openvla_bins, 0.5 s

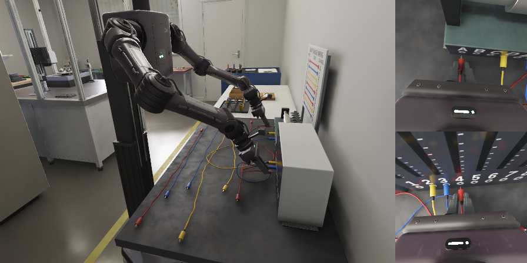R 268 150 900, 63 76 14, -28 39 -88, 13. L 409 -42 1337, 52 83 20, -27 38 -88, 13. Base. Camera 551, -5 -92 -39

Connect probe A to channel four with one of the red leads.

145 129 123 128 128 128 0 145 128 123 128 128 128 0 127 128 128
